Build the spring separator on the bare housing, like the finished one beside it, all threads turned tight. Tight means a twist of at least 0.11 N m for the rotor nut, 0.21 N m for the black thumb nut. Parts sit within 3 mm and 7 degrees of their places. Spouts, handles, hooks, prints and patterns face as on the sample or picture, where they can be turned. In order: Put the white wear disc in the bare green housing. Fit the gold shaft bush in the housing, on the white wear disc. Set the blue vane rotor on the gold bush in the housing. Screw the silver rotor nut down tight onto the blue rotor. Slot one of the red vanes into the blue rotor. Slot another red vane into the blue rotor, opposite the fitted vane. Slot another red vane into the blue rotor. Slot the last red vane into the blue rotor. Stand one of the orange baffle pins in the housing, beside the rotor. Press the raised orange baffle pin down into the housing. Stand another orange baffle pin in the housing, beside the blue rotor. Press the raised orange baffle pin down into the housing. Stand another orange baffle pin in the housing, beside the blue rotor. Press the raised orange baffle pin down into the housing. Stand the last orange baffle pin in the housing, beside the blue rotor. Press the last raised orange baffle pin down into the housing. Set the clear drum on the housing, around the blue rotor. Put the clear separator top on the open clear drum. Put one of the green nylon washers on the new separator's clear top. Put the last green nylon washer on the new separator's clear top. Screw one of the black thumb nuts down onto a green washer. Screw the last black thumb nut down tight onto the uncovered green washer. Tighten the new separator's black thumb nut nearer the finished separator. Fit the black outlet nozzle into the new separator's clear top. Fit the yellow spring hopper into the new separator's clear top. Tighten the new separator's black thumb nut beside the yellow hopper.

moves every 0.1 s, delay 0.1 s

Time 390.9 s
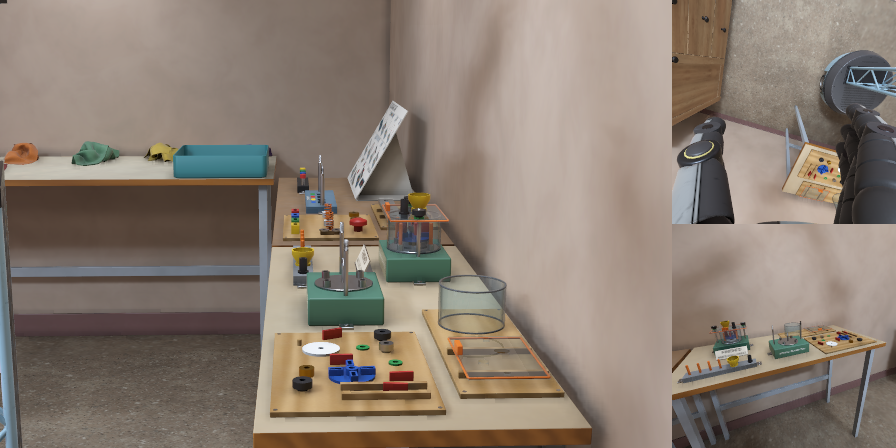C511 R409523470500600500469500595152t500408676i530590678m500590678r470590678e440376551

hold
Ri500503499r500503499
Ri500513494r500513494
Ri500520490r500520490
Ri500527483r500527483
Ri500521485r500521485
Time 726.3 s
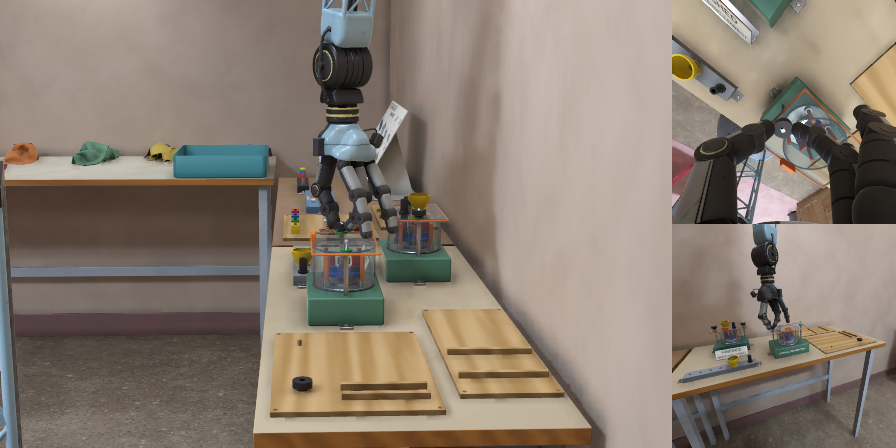C511 R505583679500600499549499413021t500476675i530598675m500520677r470595676e505400655

R498500500501551499500
R499500500501535499500
hold
R499500500500502500500
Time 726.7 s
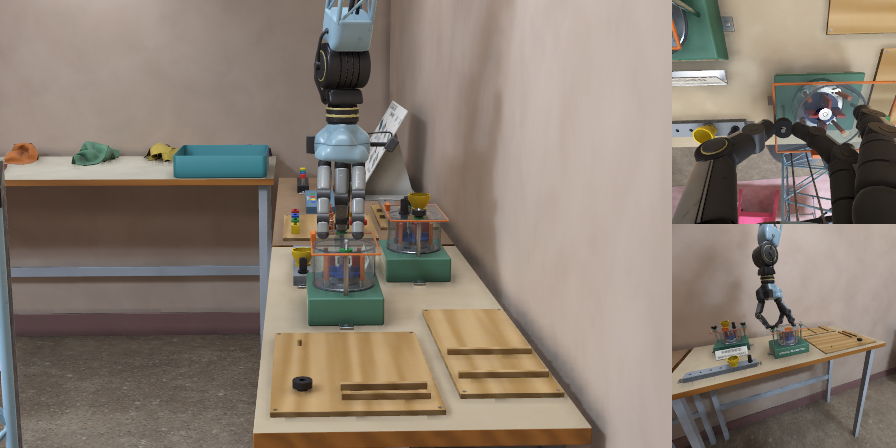C511 R505583679500600500490500401021t500476675i530598675m500520677r470595676e506404640

hold
hold
R499499500500498500500t500508498i500499500m500488496
R499498500500497500500t500503499m500495498
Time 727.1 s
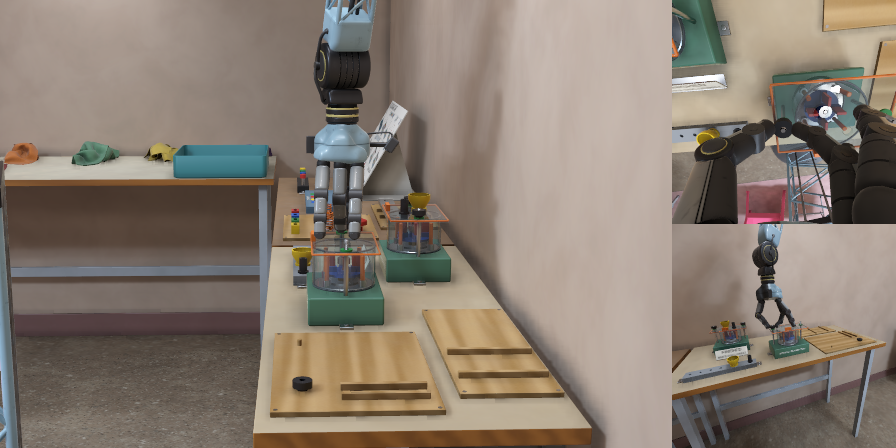C511 R505583679500600500490500401021t500476675i530598675m500520677r470595676e506404640

R499498500500493500500t500500499i500501500m500501500
R499498500500487500500t500499500i500501500
R500498500500477500500
R500498500500466501500t500499500m500500499
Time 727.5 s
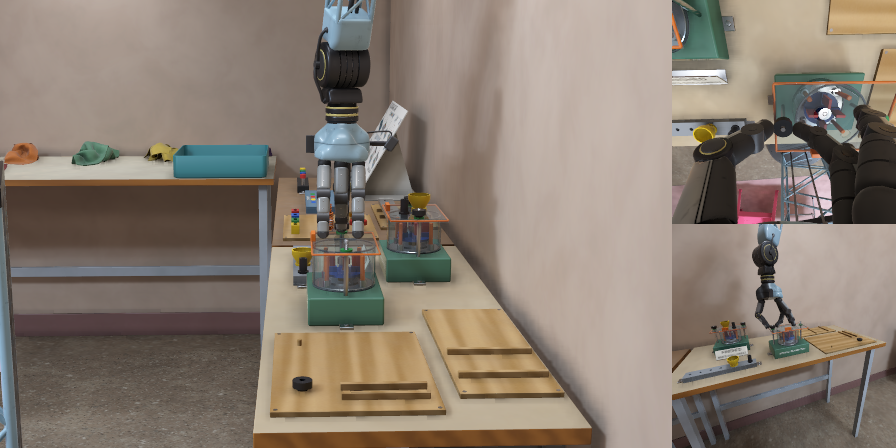C511 R505582679501600500503500400025t500474675i530599675m500522678r470595676e506402645

R501498500500455501500t500498500m500502500
R502498501500448500500t500495500i500506497m500506500r500507497
R501499500500445500500i500514491m500506500r500518490
R501499500500445500500t500497500i500519487m500505500r500520488
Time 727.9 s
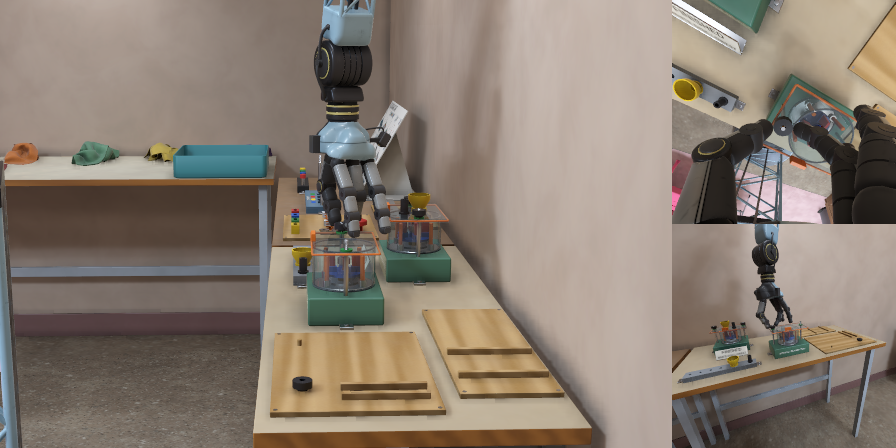C511 R505582679501600500564500423031t500471675i530602674m500526677r470599674e504397662

R501499500500445500500i500517487r500518488
R500500501500445500500i500512491r500512491
R500500501499445500500i500507494r500509493
R500500500499445500500i500504497
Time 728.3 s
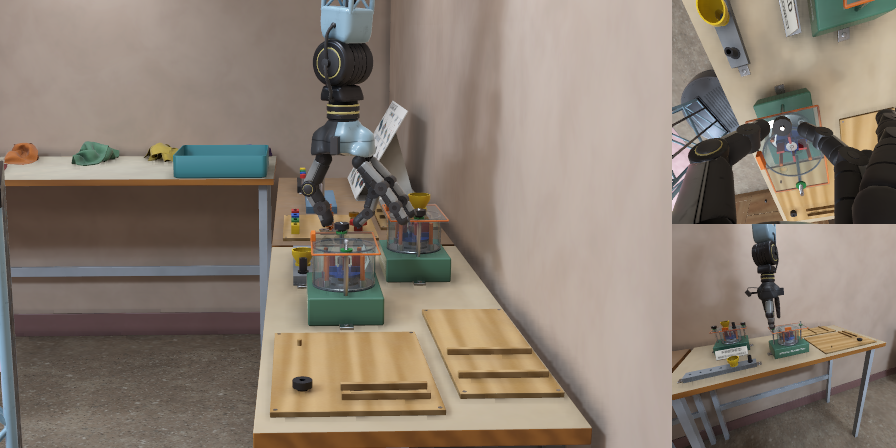C511 R505582679501600501600500493037t500469676i530622659m500529677r470620661e502396671

R499500501500445501500i500502498
R499500500500445501500r500501499
R500500500500445500500r500501499
R500500500500445500500
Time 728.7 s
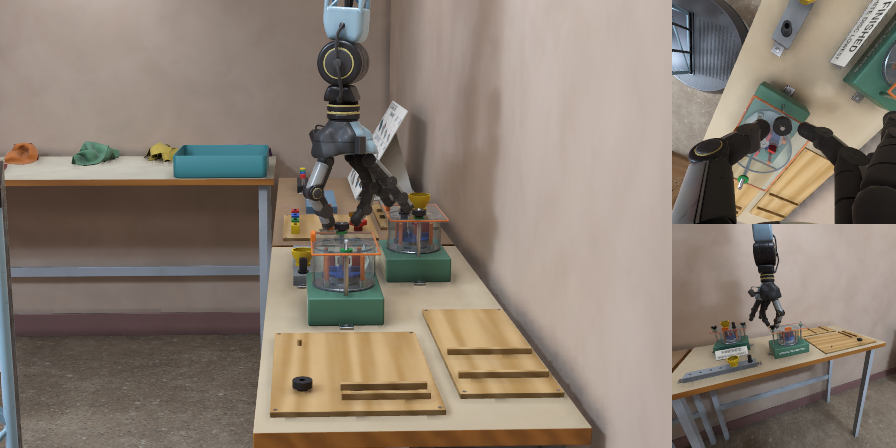C511 R505582679500600501574500568037t500469676i530624657m500529677r470624658e501396675

R499500501500445500500
R499500501500445500500
R499500500500445500500
R499500499500445500500
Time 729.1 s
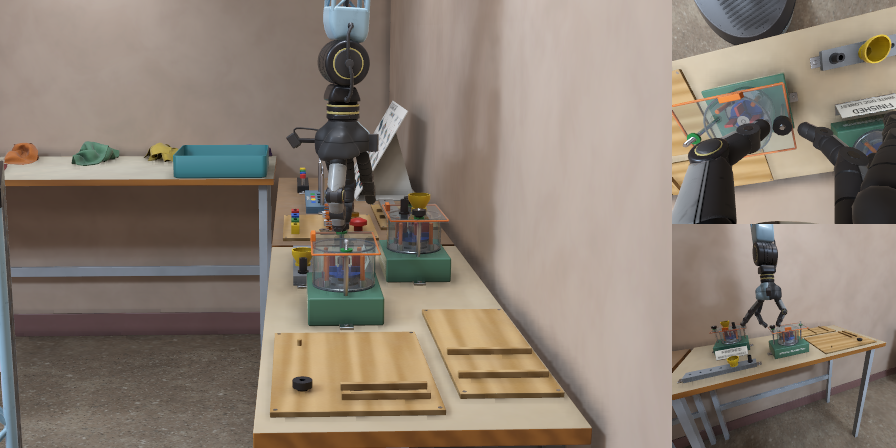C511 R505582679500600501502499600037t500469676i530624657m500529677r470625657e500396678

R499500499500445500500
R500500500500445500500
R500500500500446500500
R500501500500446500500
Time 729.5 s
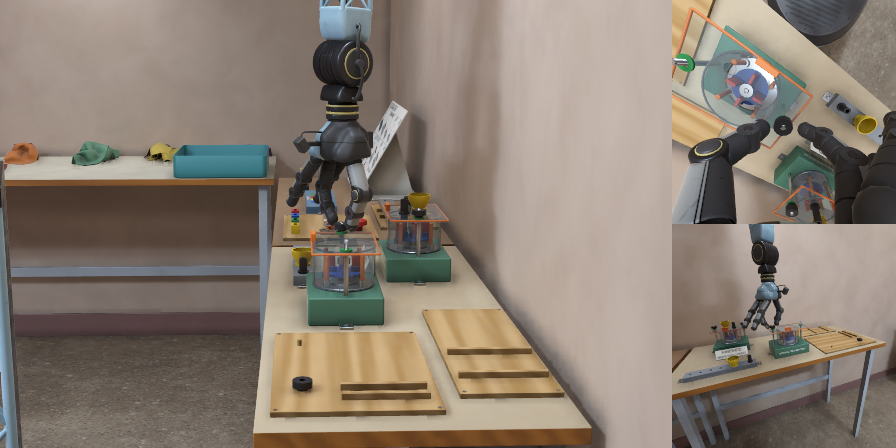C511 R505582679500600500429499571037t500469676i530624657m500529677r470625657e499396681

R499501499500445500500e498502509
R499501499500447500500
R500501500500457500500
R500501500500469500500e498502508
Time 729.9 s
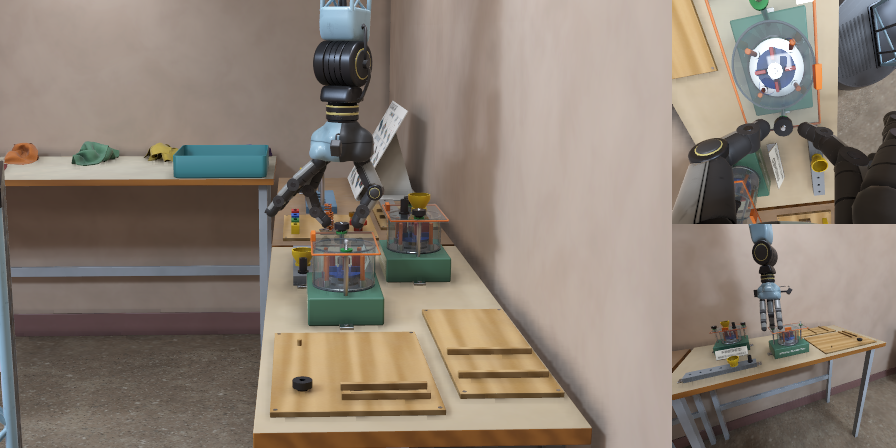C511 R504582679499600500400499501037t500469676i530624657m500529677r470625657e499397685

R500501500500484500500
R500500499
hold
hold
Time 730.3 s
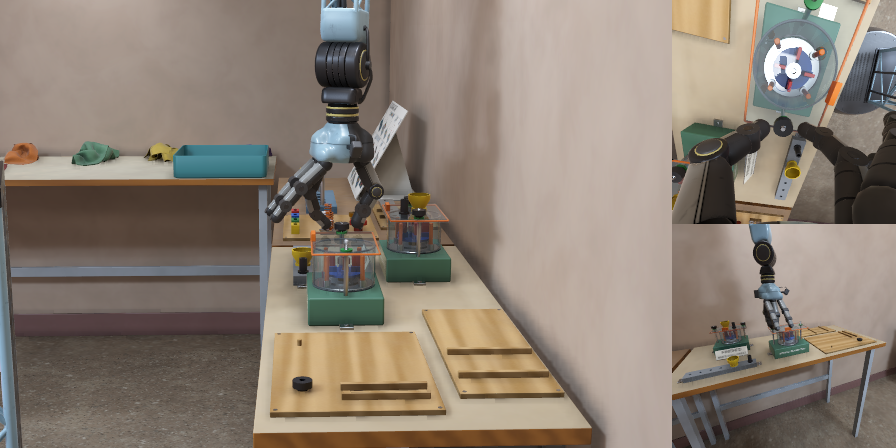C511 R504582678499600500402499480037t500469676i530624657m500529677r470625657e499397685

Rt500501500
Rt500504500m500496500
R500500500m500493500
R500501500500501500500t500504500m500496500
R500501500500502500500t500504500m500496500
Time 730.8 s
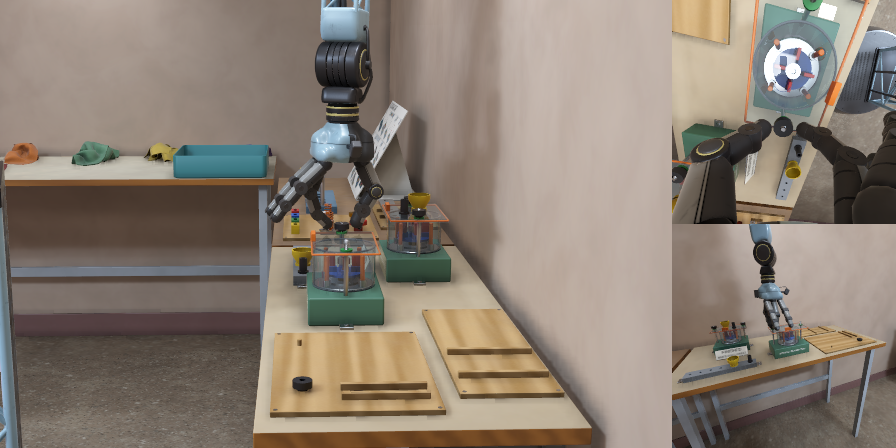C511 R504582678499600500402500481029t500472675i530624657m500525678r470625657e499397685

R500500500500504500500t500504501m500496501
R500500500500509500500t500499500m500501500
R499500500500515500500t500503499i500498502m500495498r500498502
R500501500499527500500t500508497i500495505m500488495r500493506
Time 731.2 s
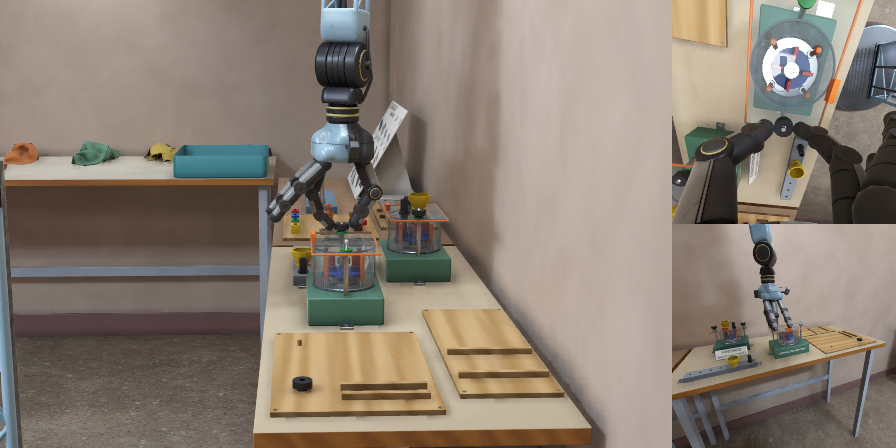C511 R504583679499600500400499490026t500474676i530624657m500523678r470625657e499397685

R500500500499538500500t500511496i500493506m500484494r500493506
R500500501500547499500i500492506m500486495r500492506
R500499501500551499500t500510497i500492506m500485495r500492506
R500499501500553500500i500492506r500492506
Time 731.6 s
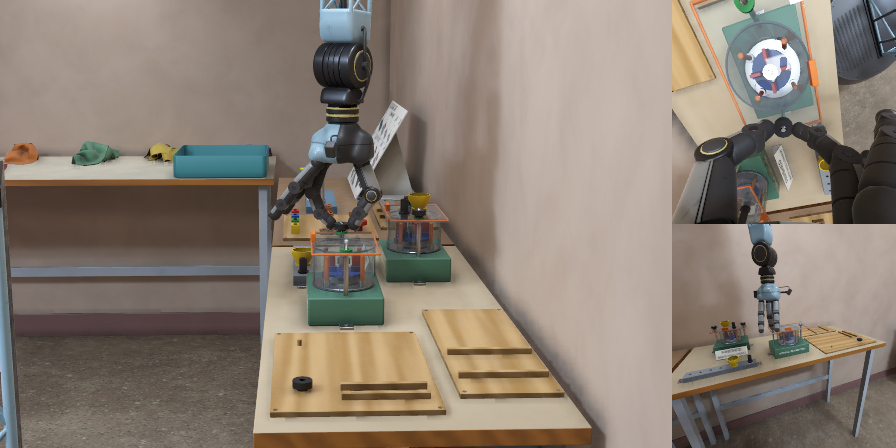C511 R504583679500600500411500546021t500476675i530616664m500520676r470616664e499397683

R501499501500553500500i500492505r500492505
R501500500500553500500t500511496i500492505r500492505
R501500500500553500500i500492505m500486495r500492505
R501499500500553500500i500492505r500492505
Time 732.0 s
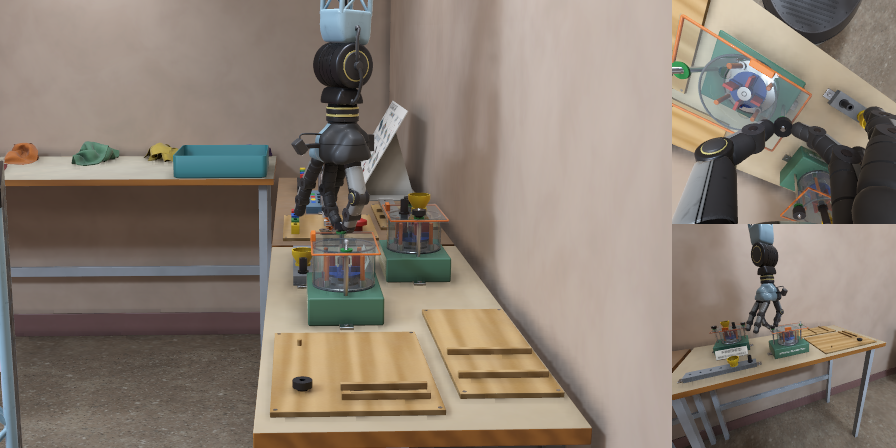C511 R505583679500600500469500595021t500476675i530606670m500520677r470606670e500397680

R501499500500553499500t500511497i500493504r500493504
R501500500500553499500
R501499500500553500500
R501499500501553500500
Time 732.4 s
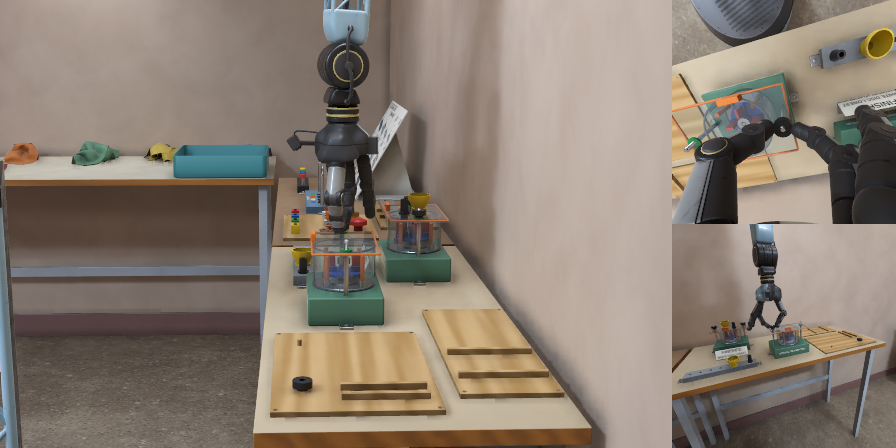C511 R505583679500600500544500590021t500475676i530599675m500519677r470599675e501397677

R501500500501553499500t500511496i500498501r500498500e503500487
R500500500500553499500
R500499500500554500500r500498501e503500487
R500499500500554500500
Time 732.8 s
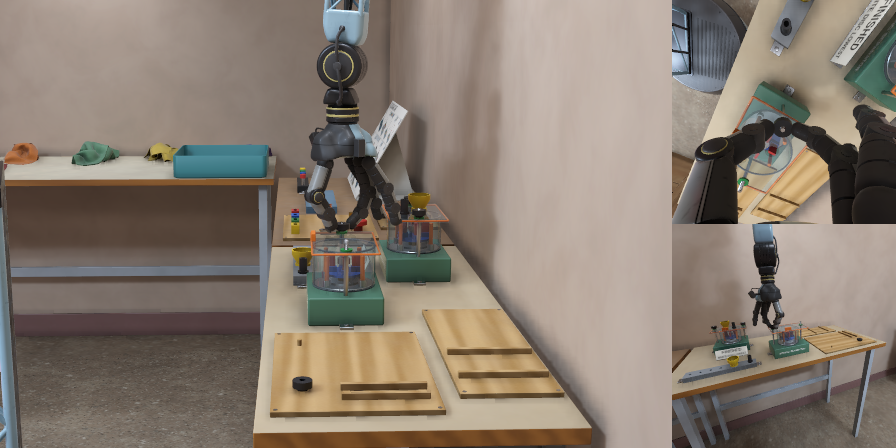C511 R505583679500600500594500533021t500475676i530597676m500519677r470596675e502397673

R500500499500555500500
R500500499500554500500
R500499500500553499500
R500499500500553499500
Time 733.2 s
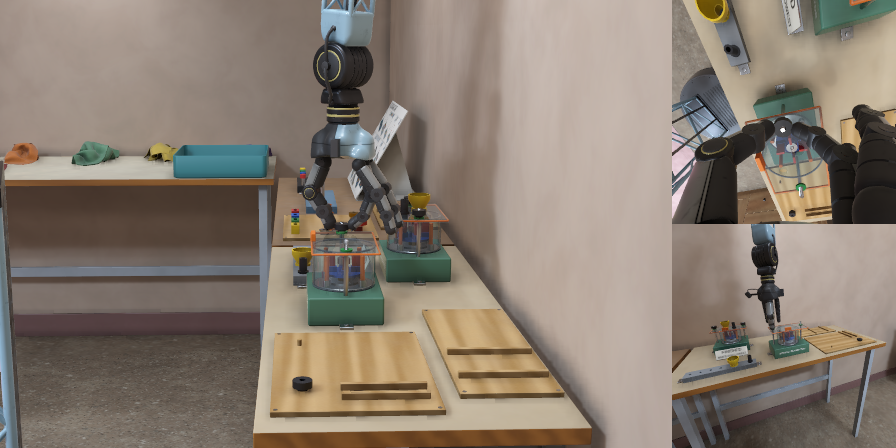C511 R505583679500600500590500457021t500476675i530597676m500520677r470596676e503398667

R499500500500553500500e507506457
R499500500500553500500e507510450
R499499500501549499500
R499499500501531499500
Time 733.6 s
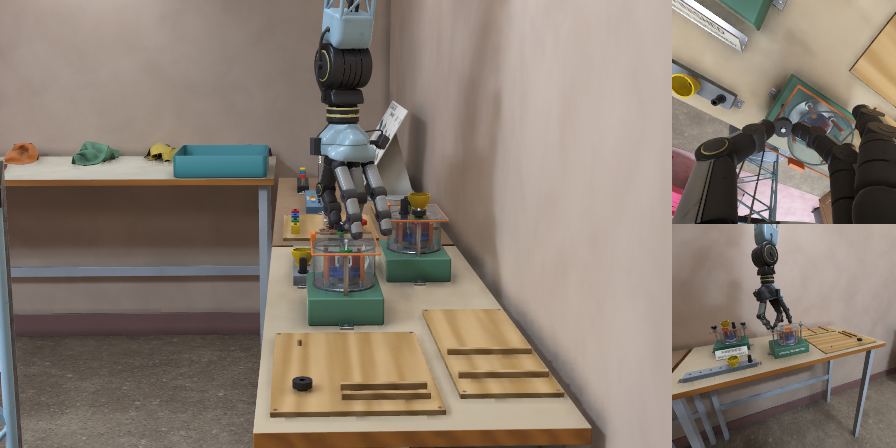C511 R505583679500600499534499406021t500476675i530597676m500520677r470596676e506402648

R500499500501512500500
hold
hold
R499499500500500500500t500507497m500489496r500499500
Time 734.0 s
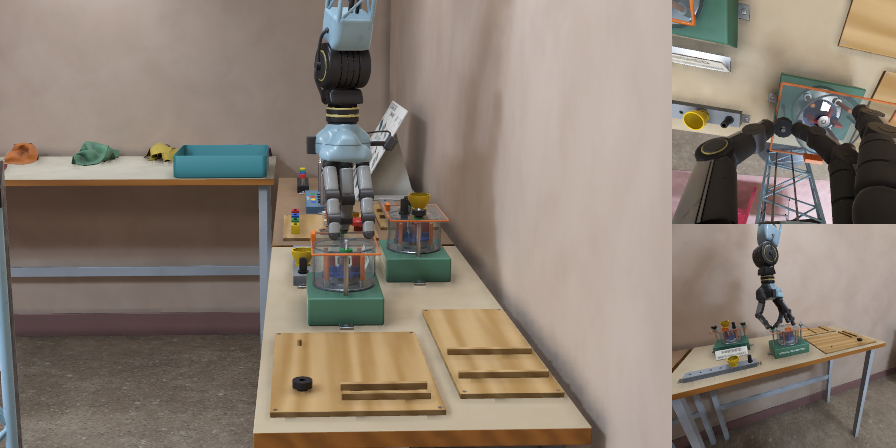C511 R505583679500600500516500401021t500476675i530597676m500520677r470596676e506402644

Rt500502499m500496499
R500498500t500499500m500501500r500501500
R500496500r500501500
R499488500500498500500t500499500
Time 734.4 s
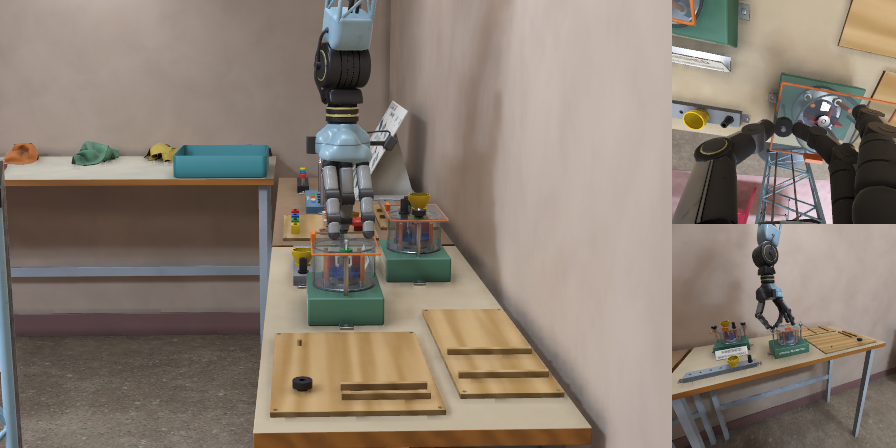C511 R505582679500600500516500401023t500475675i530597676m500522678r470596676e506402645

R499479498500495500500t500499500m500501500
R499470489500488500500t500496500i500508496m500504500r500508496
R497469476500481500500t500495500i500516491m500507500r500516491
R495479458500474500500i500520487r500517490
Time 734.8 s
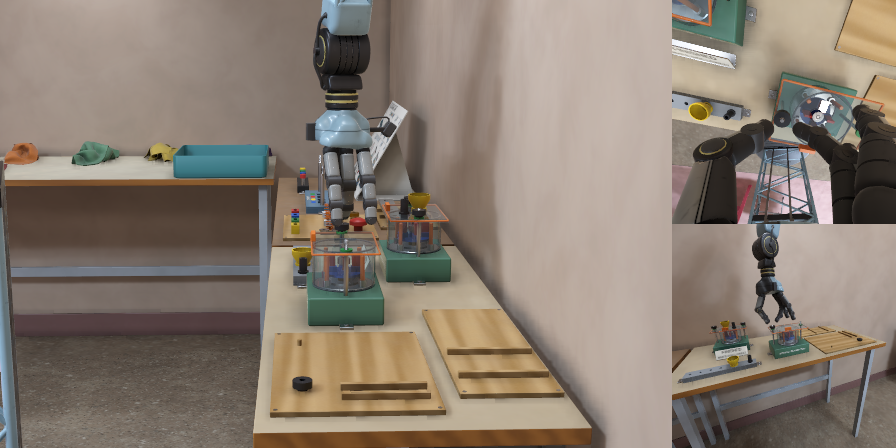C511 R505573676501600500528500404028t500473675i530602674m500524677r470600674e502389646

R493494443500469501500i500515489m500504501r500514490
R492508437500467501500i500509492r500511492
R493515438500467501500t500499500i500509492r500510491
R492519439500467501500i500509492r500507494
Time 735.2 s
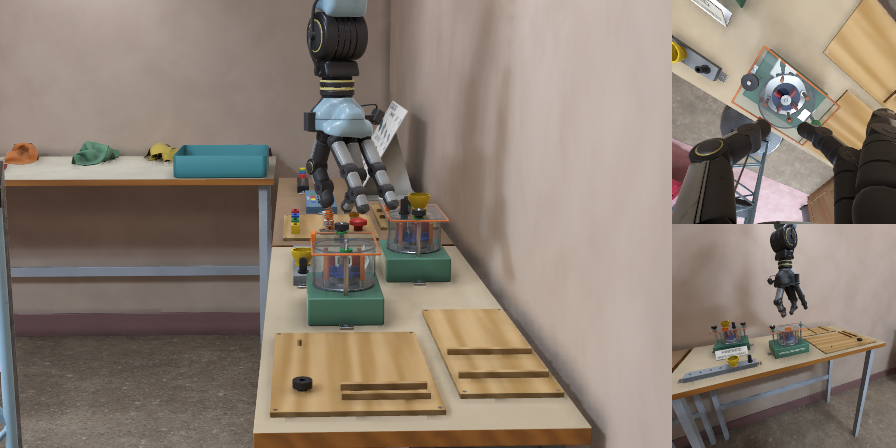C511 R502572653501600500566500425036t500470675i530616664m500529678r470619662e501388632

R493520440500467500500i500507494r500505496
R492521440500468500500i500503497
R493521439500468500500i500505496
R493521439500467500500
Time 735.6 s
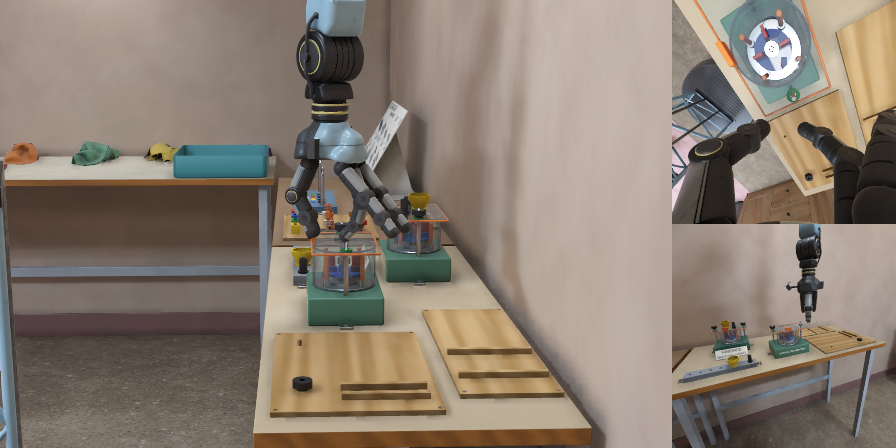C511 R498580628500600501593500464036t500469675i530620661m500529678r470625657e500396614

R493521440500467500500i500505496
R493520440500468499500i500504496
R493521439500468499500i500502498
R493521439500468500500
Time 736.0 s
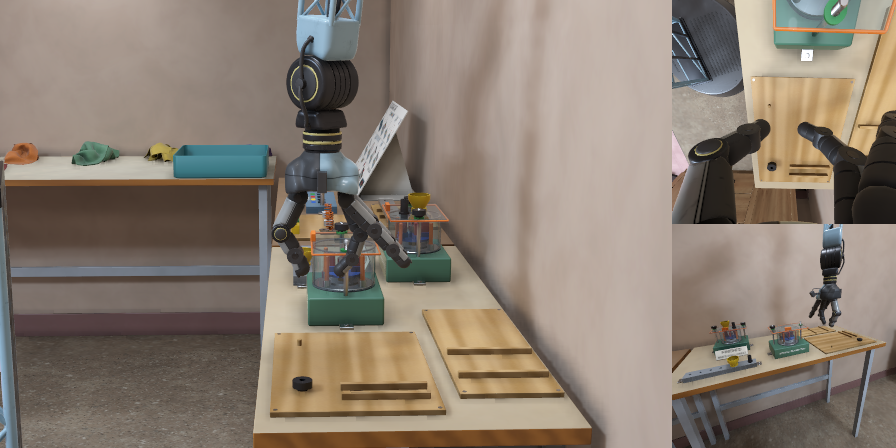C511 R495589602500600501599500512036t500469675i530624658m500529678r470625657e495404595

R493521440499467500500
R493521441499467500500
R493521442500468500500
R494520447500472500500
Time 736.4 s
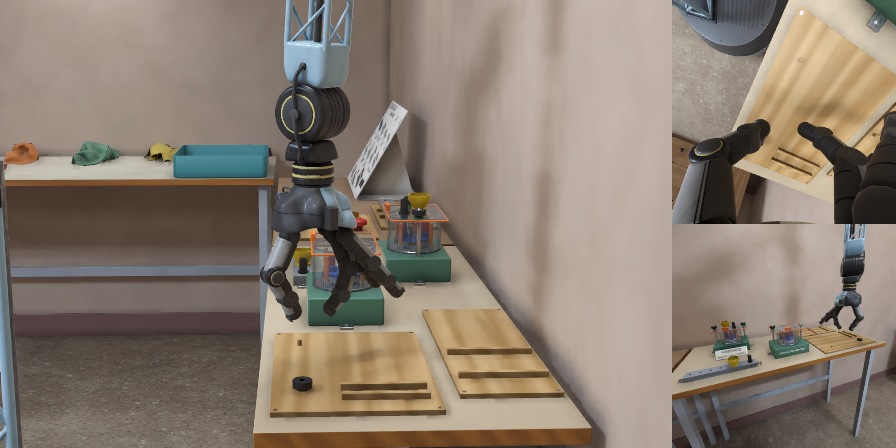C511 R492598577499600500582500557037t500469675i530625657m500529678r470625657e487414578

R495519456500477499500
R496518471500484499500
R498516482499490499500
R500510492
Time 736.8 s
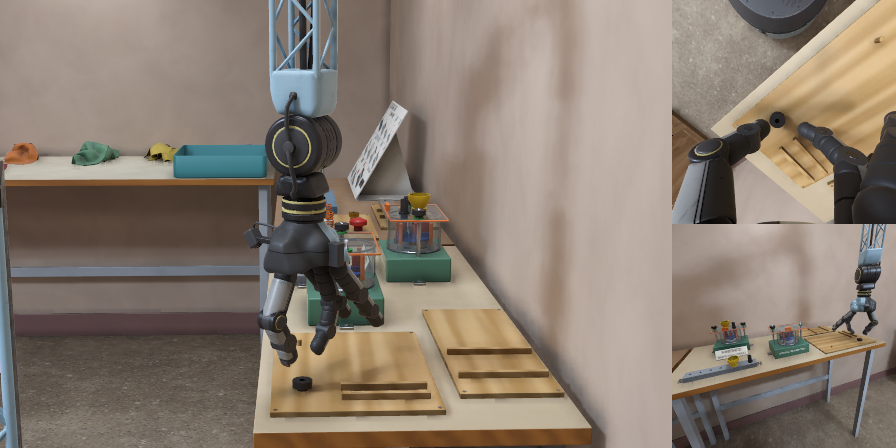C511 R490606561500600501562499579036t500469675i530625657m500529678r470625657e480422567

hold
hold
hold
R500507500500505500500
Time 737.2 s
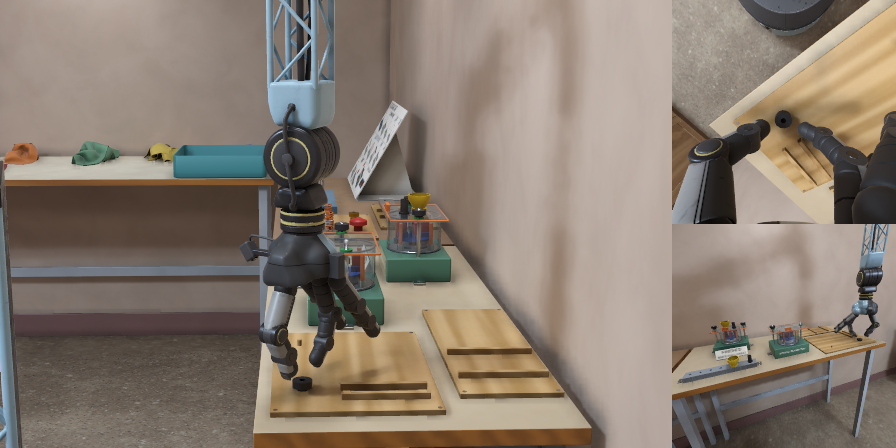C511 R490607560500600500560500580036t500469675i530625657m500529678r470625657e481422567

R500513500500508500500
R499515500500507500500
R500512500500503500500
R500508500
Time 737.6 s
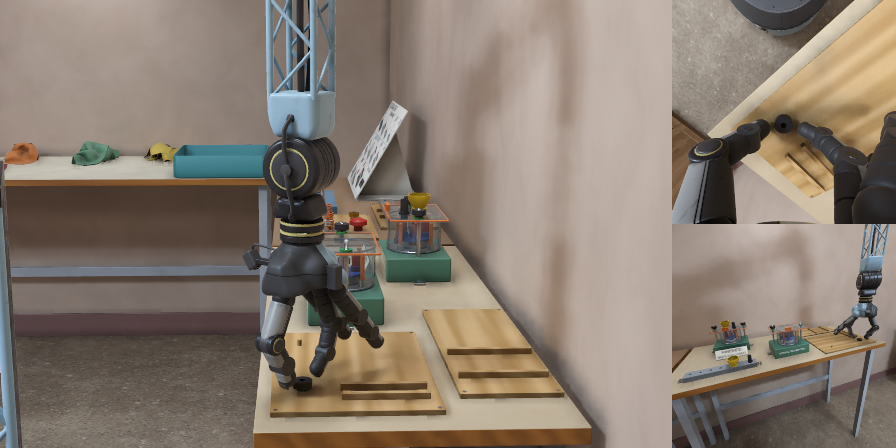C511 R490612559500600500567500575036t500469675i530625657m500529678r470625657e481428567

hold
hold
Rt500501501m500498500
Rt500504501m500495500
Rt500504500m500495500
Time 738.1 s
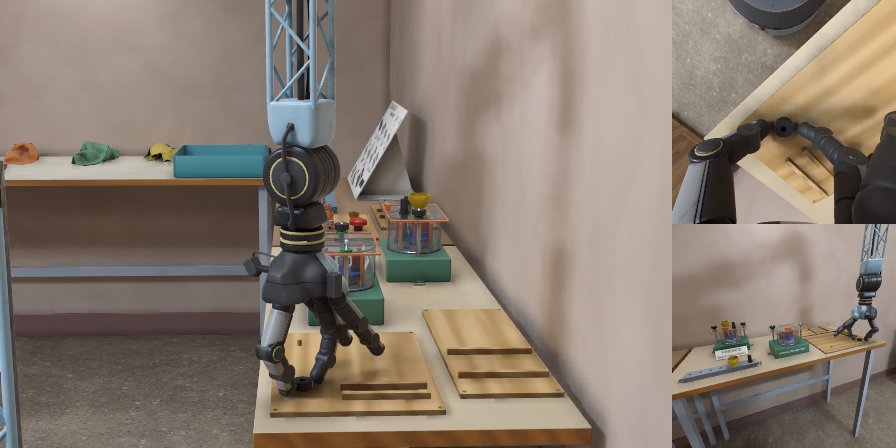C511 R490614560500600500567500575035t500469676i530625657m500528678r470625657e481429567

Rt500505500m500495500
Rt500502499m500498499
Rt500505499i500497503m500493498r500498502
Rt500508498i500493506m500489497r500494505
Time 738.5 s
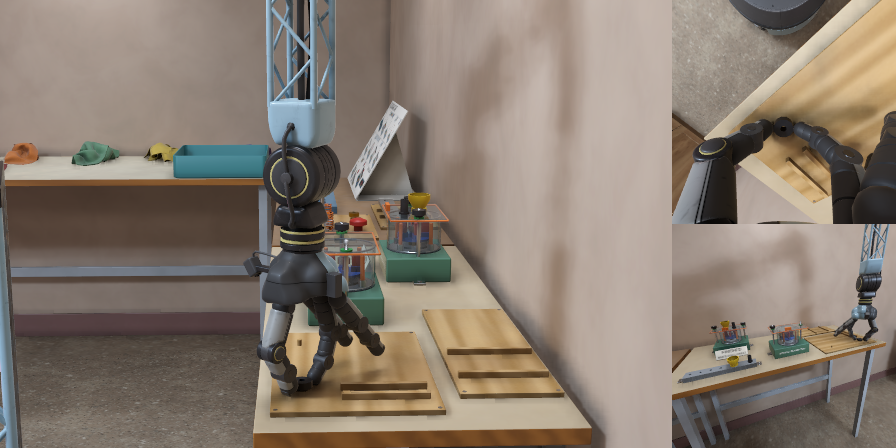C511 R490614560500600500567500575027t500473676i530625657m500523678r470625657e481429567

Rt500508498i500493506m500489497r500491507
R500499500t500508498i500492506r500492506
R500493500i500492506m500489497r500492506
R500484502500499500500i500492506r500492505
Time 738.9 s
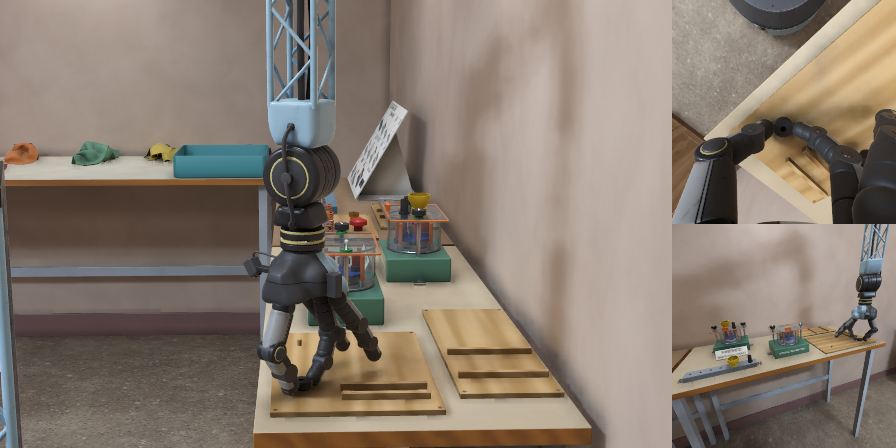C511 R490613559500600500566500575023t500475676i530616664m500521678r470616664e481428567

R502474510500496500500i500492505m500489496r500492505
R504468520500492500500i500492505r500492505
R507464536500489500500i500492505r500492505
R508465549500486501500i500492504r500492505
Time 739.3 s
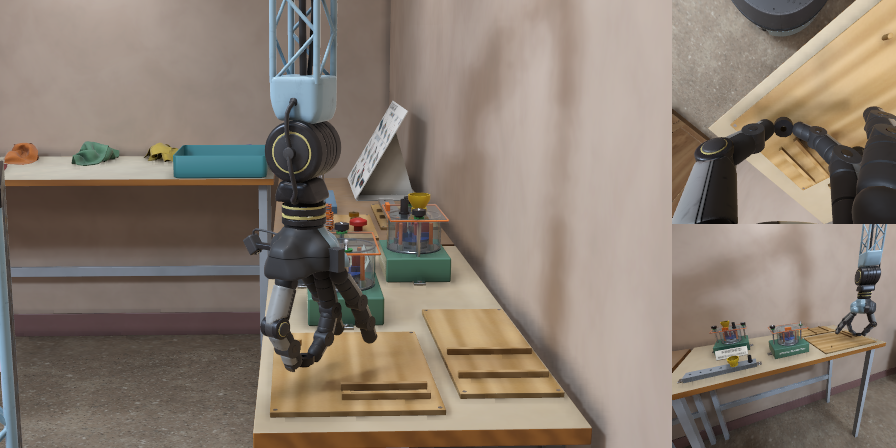C511 R491602565501600500561500580023t500475676i530606671m500521678r470606671e484415573

R510468557500485501500r500493504
R511471560500484501500
R512473561501484500500i500495502
R511474561501484500500
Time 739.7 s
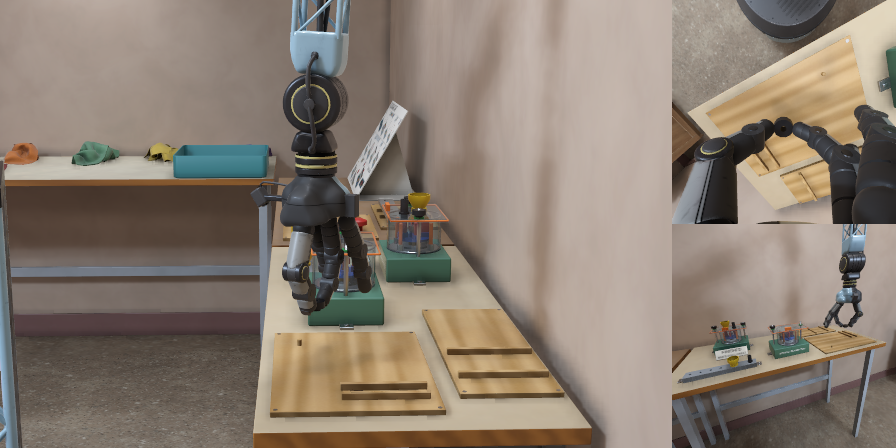C511 R496589589500600500541500591023t500475676i530599674m500521678r470598675e495402596

R511475561500485501500
R512475562500485501500
R512476562500484500500
R511477561500484500500
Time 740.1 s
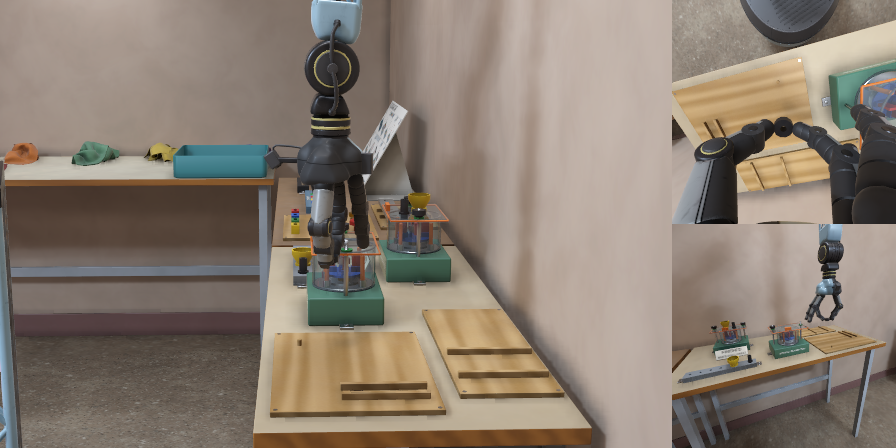C511 R501579614500600500520500598023t500475676i530595676m500521678r470598675e500392621

R511483560500485501500
R511491556501487501500
R507505539501490500500
R504514521500494500500
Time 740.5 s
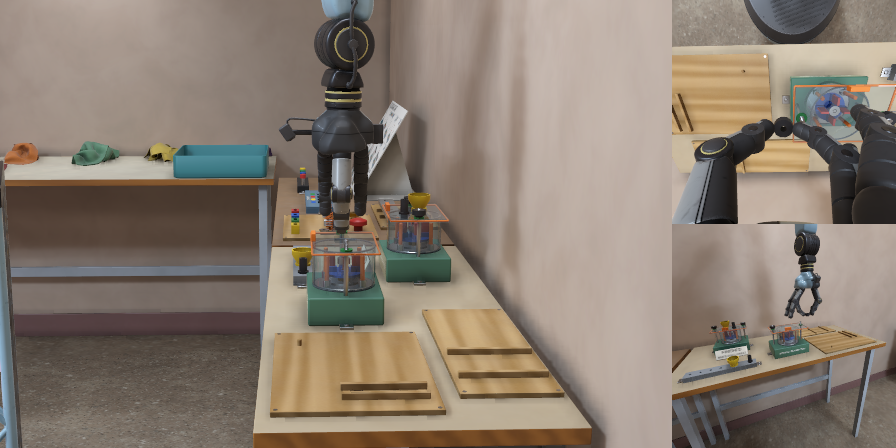C511 R505573638499600500500500600023t500475676i530595676m500521678r470598675e501388642

R502513508
hold
R500500499501500499500
hold
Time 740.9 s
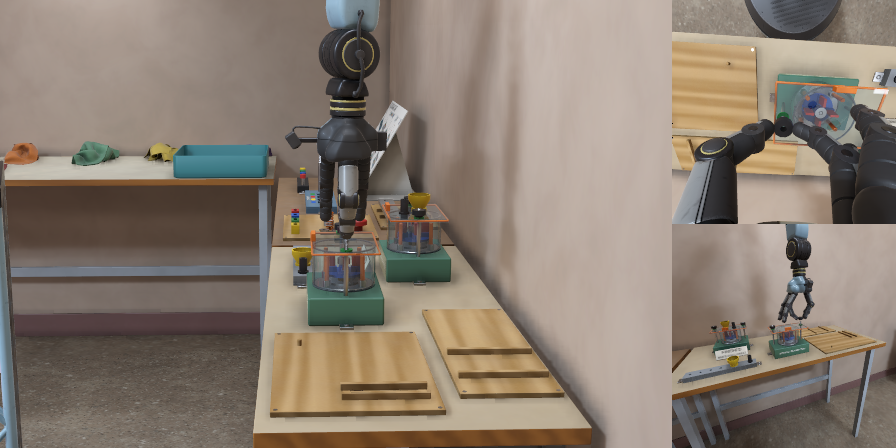C511 R506577642499600500496500600023t500475676i530595676m500521678r470598675e503391644

hold
R501501500
R501502500
R500503500
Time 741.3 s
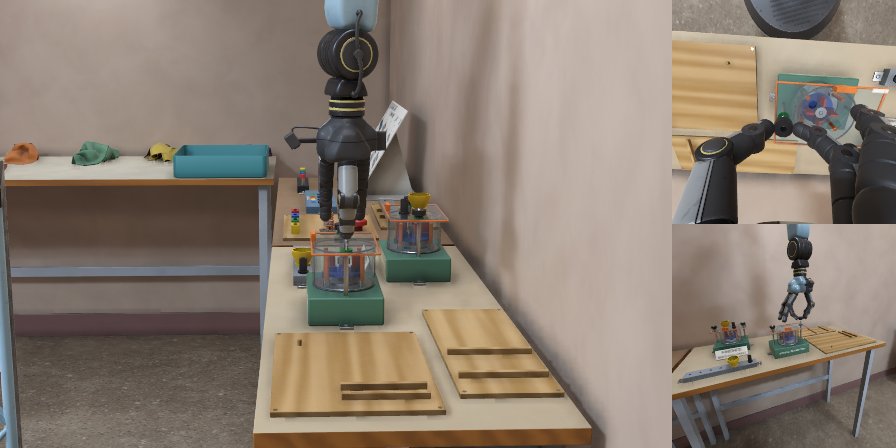C511 R506577642500600501496499600023t500475676i530595676m500521678r470598675e503392644

R500503500
R500505500
R500506500
R500507500
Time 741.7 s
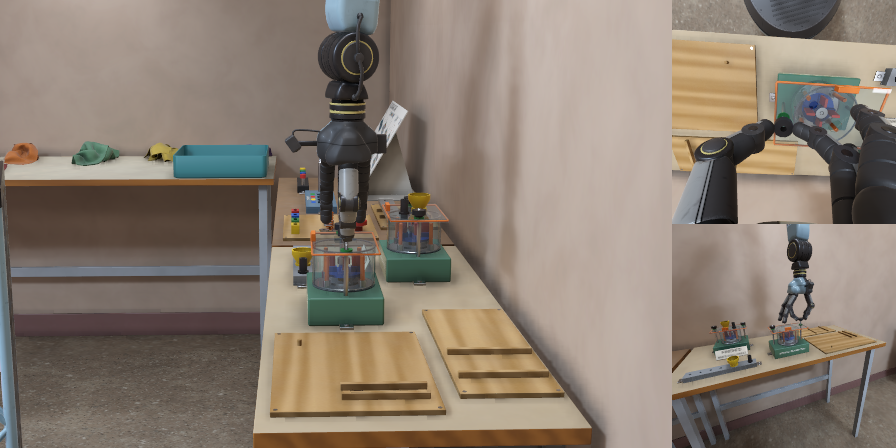C511 R506579642500600501496499600023t500475676i530595676m500521678r470598675e504394644

R500507500
R500506500
R500504500
hold
